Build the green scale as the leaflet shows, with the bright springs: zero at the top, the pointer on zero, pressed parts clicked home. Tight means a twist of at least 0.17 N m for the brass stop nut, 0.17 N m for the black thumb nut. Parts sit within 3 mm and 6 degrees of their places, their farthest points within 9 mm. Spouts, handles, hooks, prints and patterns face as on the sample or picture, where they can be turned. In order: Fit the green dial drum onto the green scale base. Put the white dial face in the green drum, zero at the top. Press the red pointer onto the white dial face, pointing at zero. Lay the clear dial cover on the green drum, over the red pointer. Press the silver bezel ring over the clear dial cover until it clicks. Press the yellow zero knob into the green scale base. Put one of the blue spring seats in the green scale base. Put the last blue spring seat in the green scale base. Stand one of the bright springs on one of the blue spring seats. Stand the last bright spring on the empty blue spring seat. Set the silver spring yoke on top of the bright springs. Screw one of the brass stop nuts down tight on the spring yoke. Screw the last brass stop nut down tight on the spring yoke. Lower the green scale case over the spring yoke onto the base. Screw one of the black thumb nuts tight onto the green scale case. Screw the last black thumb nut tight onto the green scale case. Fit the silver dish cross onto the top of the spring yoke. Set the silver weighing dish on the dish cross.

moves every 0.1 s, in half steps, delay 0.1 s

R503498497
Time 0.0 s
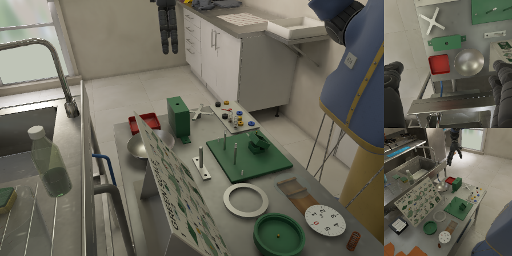C534 R476569491501600500513500401152t500408677i515590678m485590678e556470569

B498502501
B491508505
R506496497 B482516509
B474523513
B467529517
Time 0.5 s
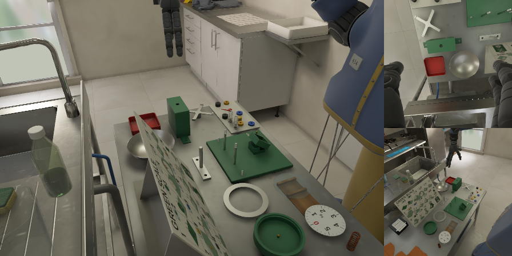C534 R482569483501600500515500401152t500408677i515590678m485590678e559470564

B460535520
B455539522
B452541524
B451542525
B451542525
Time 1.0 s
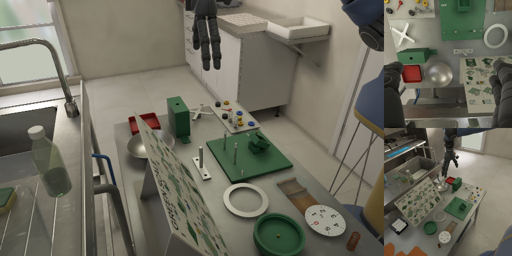C534 R511569447501600500524500403152t500408677i515590678m485590678e582470533

B454540523
B459536521
B464531518
B472524514
B480518511
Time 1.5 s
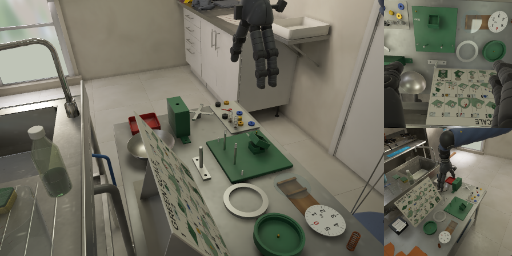C534 R536569421501600500531500405152t500408677i515590678m485590678e599470514

R500498500 B489510506
hold
hold
hold
hold
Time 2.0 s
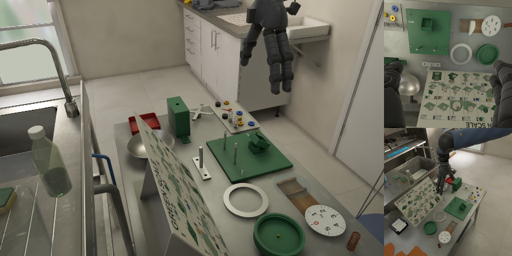C534 R540569417501600500532500405152t500408677i515590678m485590678e604471508

hold
hold
hold
hold
hold
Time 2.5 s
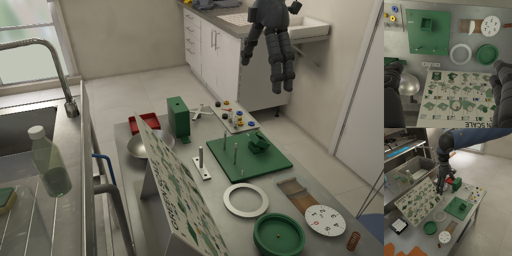C534 R541569416501600500532500405152t500408677i515590678m485590678e604470508

R504496498
hold
hold
hold
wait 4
R504488496t500507500i500493500m500493500
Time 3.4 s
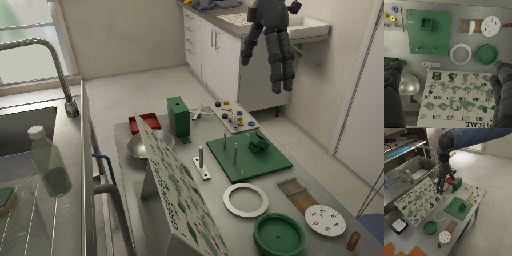C534 R541569416501600500532500405152t500408677i515590678m485590678e604470508

R504484493500498500500t500512500i500488500m500488500
R505498483500494500500t500509500i500494500m500494500
R507522471500488500500t500508502i500495501m500495501
R509546454500482500500t500499500i500498500m500498500
R510562441500476500500t500500499
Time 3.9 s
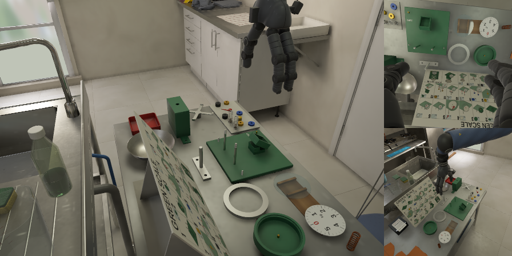C534 R542569413501600500537500407139t500419677i515581679m485581679e603471506

R511568434500470503500t500500498i500498499m500498499e471526452
R512570433499466501500t500511502i500493501m500493501e473524449
R512566438499466501500t500501500i500500499m500500499
R511564440499464501500
R510562441499464501500
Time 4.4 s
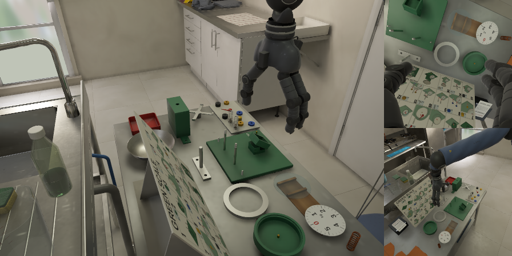C534 R544590394500600501564500423129t500424678i515575679m485575679e595478489

R508560443499466501500
R510560444499466501500i500501500m500501500e482528449
R511560443499464499500e483528444
R511560443499464499500e484530443
R508562443499466501500
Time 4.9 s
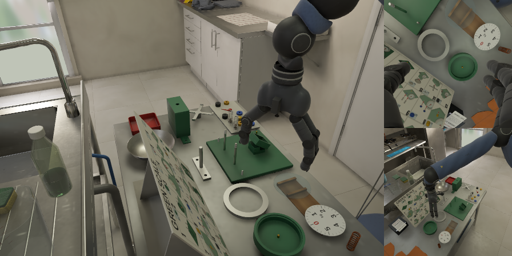C534 R546608379501600501586499449135t500421677i515578678m485578678e591485473

R510564441499466501500
R511564440499464501500e474552445
R511572440499466501500e468566449
R508578446499468501500
R508584459499470501500
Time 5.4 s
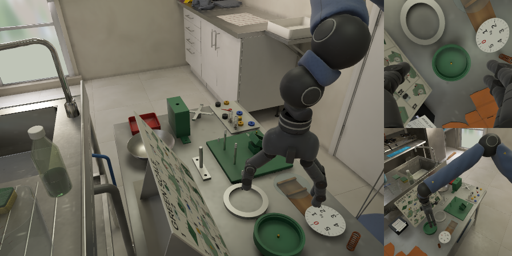C534 R548628363501600501598499480135t500420677i515578678m485578678e585498458

R506582470499474501500
R505566486499482501500e476556481
R503544494499490501500e473554500
R500520500e481536507
hold
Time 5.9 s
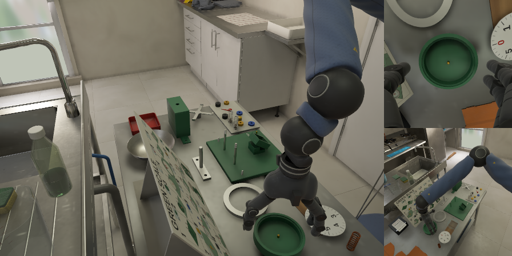C534 R549645357500600501600500498135t500420677i515578678m485578678e581509453

hold
hold
hold
hold
R504496498
hold
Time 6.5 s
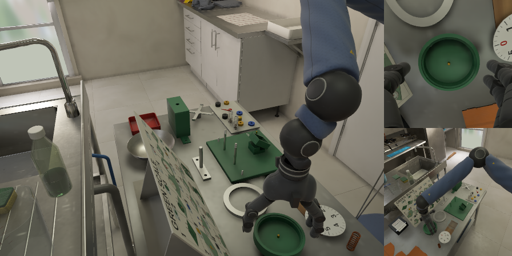C534 R549646357500600500600500498135t500420677i515578678m485578678e580510454

hold
hold
R503516500
R504534501500498500500
R504538501
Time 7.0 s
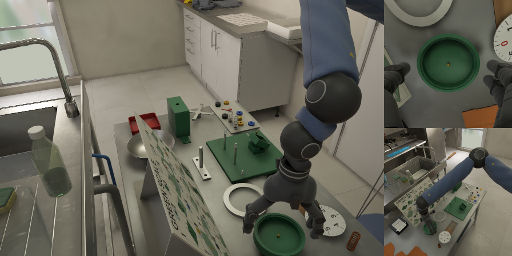C534 R549649358500600500600500498135t500420677i515578678m485578678e579512453

R503528500
R504516498
hold
hold
R501496499
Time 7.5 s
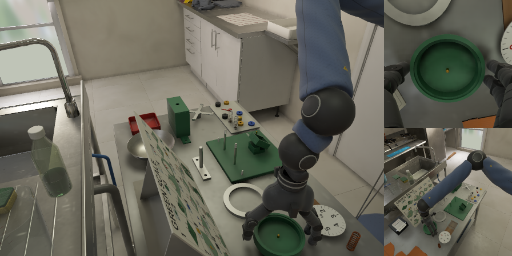C534 R549654358500600500600500499135t500420677i515578678m485578678e578515453

Rt500504500i500495500m500495500
Rt500505500
Ri500495500m500495500
Rt500503500i500494500m500494500
Ri500494500m500494500
Ri500494500m500494500
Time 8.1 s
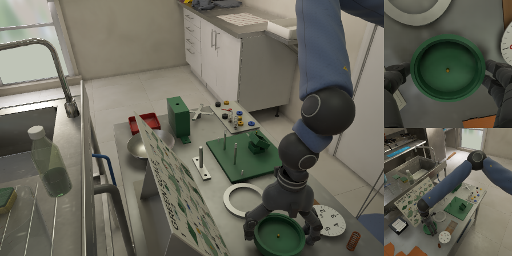C534 R549654358500600500600500499122t500426677i515570678m485570678e578515453

Rt500502499i500494500m500494500
Rt500499500i500499501m500499501
Rt500513501i500490501m500490501
Rt500528502i500480501m500480501
R503494500t500540500i500471500m500471500
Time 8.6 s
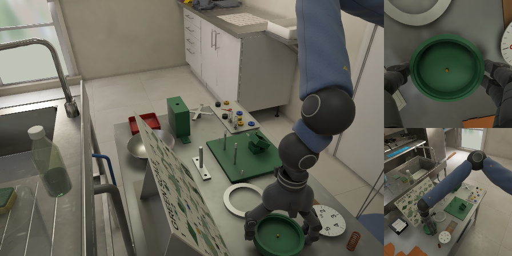C534 R549654358500600500600500499116t500428677i515566678m485567678e578515453

R503480500496500499500m500471500
R504464504493500496500t500540498i500468499m500468499
R507448519485500489500
R513442533478500486500e483490606
R514444545472500480500e484490628
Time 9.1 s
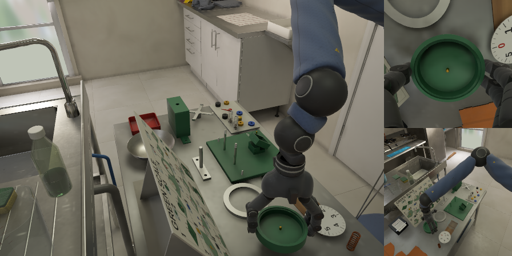C534 R550646360505600492600495499115t500429677i515566678m485567678e577513462

R518448549469500478500e483508641
R518450551468500476500e482528651
R518452551466500478500
R517452553465500476500
R520454558466498475500
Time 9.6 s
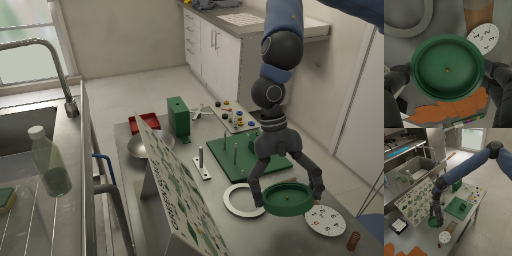C534 R555632373523590464597476503115t500429677i515566678m485567678e574515500

R523460567466498475500
R525470565469500478500
R523482555475500483500
R518492540485498489500e513534566
R509496517494498495500
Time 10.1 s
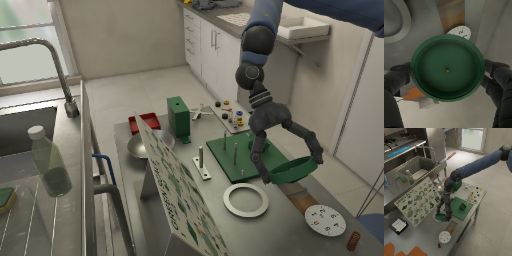C534 R561624389539571442591461512115t500429677i515566678m485567678e577531539

hold
hold
hold
R505498518502502504500
R509498538505504510500
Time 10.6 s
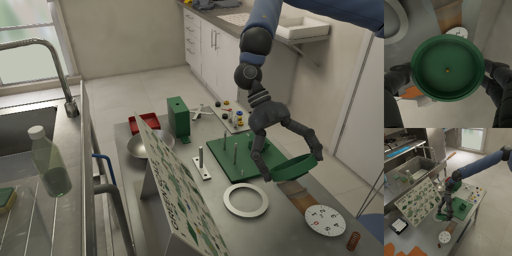C534 R561624390539571441591460512115t500429677i515566678m485567678e577532540

R512498559510506522500
R514502577514508532500
R513506590518510540500e549454563
R511510596522512547500e550454558
R511512593524512551500e545458546
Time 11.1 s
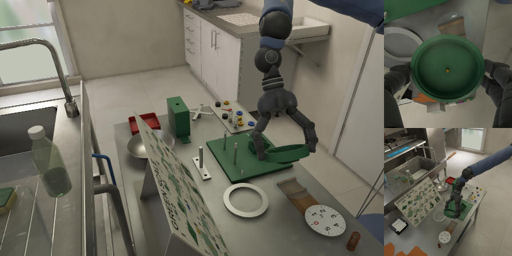C534 R562626410513585448599486502115t500429677i515566678m485567678e587524554

R509516592525512550500e537468536
R506520595527514551500e523500534
R506520592525514550500e513512528
R506518592522512547500e508522526
R506516586521510540500e503530521
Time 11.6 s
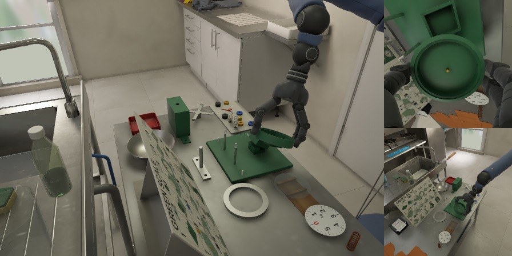C534 R563632439462588470592537492115t500429677i515566678m485567678e596521567

R505516572517508532500e499526513
R503512551512506522500
R500514527508506512500
R499516510505504507500
R499510501
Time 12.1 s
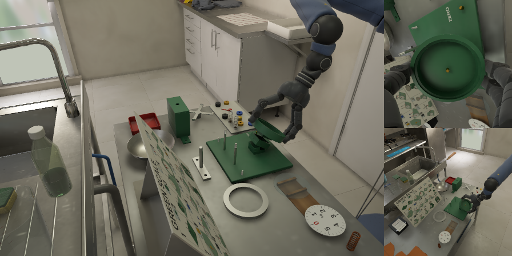C534 R562637452445581480584554491115t500429677i515566678m485567678e595525568

hold
hold
R504496498
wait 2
R503496497
hold
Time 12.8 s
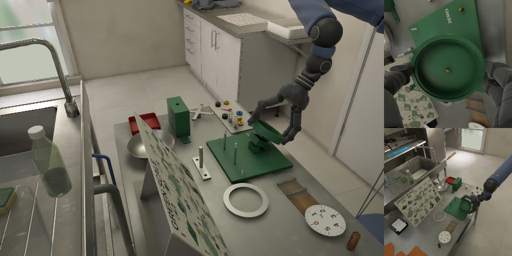C534 R562638452445581481583554491115t500429677i515566678m485567678e595525567

hold
hold
R497500497
R493504496501502501500
R496504496
R498502496
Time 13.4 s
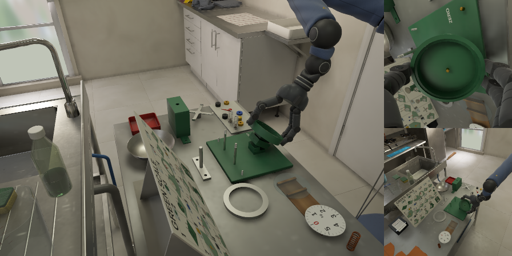C534 R561639452445581482583555491115t500429677i515566678m485567678e593525565

R499500499
hold
hold
R503496497500500500500
hold
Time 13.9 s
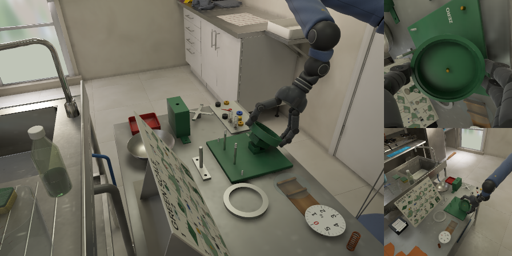C534 R560640452445581482583555491115t500430677i515567678m485567678e593526566

R501498499501498501500
R499500499e501524514
R497502497501498501500e498534517
R497504497e498534514
R497504497
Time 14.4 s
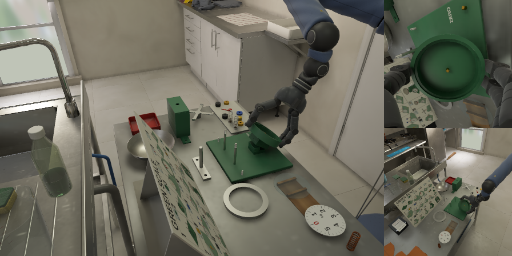C534 R560641451445581482583555493115t500430677i515567678m485567678e592530566

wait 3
R501498499t500524500i500481500m500480500
Rt500504500i500497500m500497500
Rt500499500i500501500m500501500
Rt500498500i500502500m500502500
Rt500497500i500503500m500503500
Rt500495500i500506500m500506500
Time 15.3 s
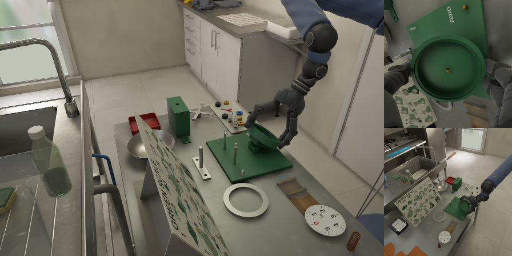C534 R559642451445581482583555493121t500426677i515570678m485570678e592531567

R503498497500500500500t500493500i500510500m500510500
Rt500495500i500508500m500507500
Rt500498500i500503500m500503500
hold
Rt500501500
hold
R506492500
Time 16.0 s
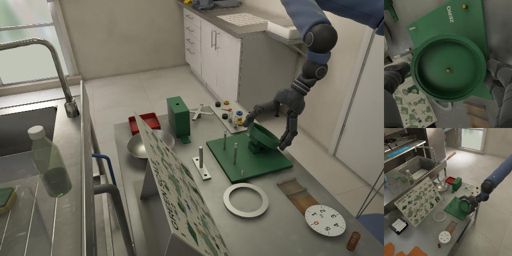C534 R559642451445581482583555493134t500421677i515578678m485578678e592531566

R511482502
R519474503
R520472505
R517476505
R510486501
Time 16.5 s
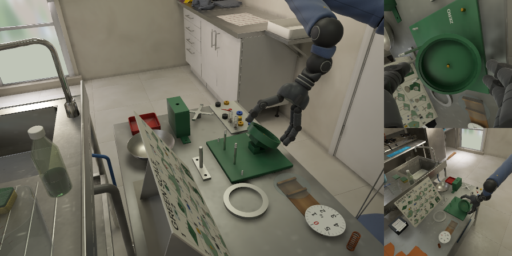C534 R562637452445581482583555493134t500421677i515577678m485578678e594529568

R504494498
hold
hold
R508484500t500506500i500493500m500493500
R514470496501498499500t500506501i500497501m500497501
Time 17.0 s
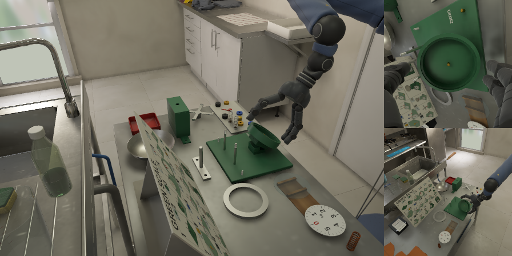C534 R563635452445581482583555493132t500422677i515576678m485577678e594527568

R516470482503496494500t500514502i500489502m500489502
R517478464503496494500t500502500i500495500m500495500e490474472
R518492441502494491500i500497499m500497499e476470440
R520504424505492488500t500497499i500499499m500499499
R522510412506490484500t500501499i500499499m500499499
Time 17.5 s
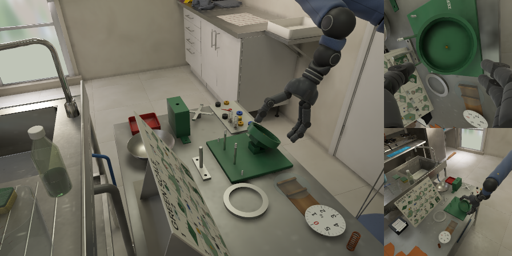C534 R567631443451585481587550498118t500428677i515569678m485569678e592520560

R525512407508488483500t500504500m500498500e460482404
R525510404509488481500t500511501i500491501m500491501e462482401
R526510400510486480500t500502500i500500501m500499500e464490400
R525510401510486480500i500501500m500501500e468496404
R523510402510486480500t500496499e472498402
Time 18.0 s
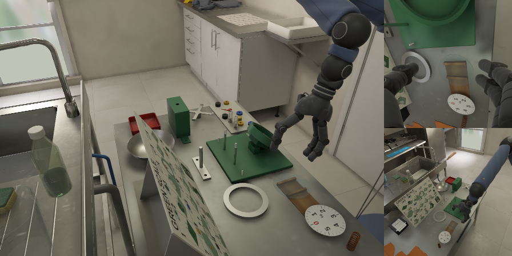C534 R574635417468594484593533512107t500435677i515564679m485564678e580514530

R525512404510486480500e475506399
R525512401510486480500e478510396
R525510401510486482500e482510392
R525512401510486482500e487512389
R523512408511488485500e490514397
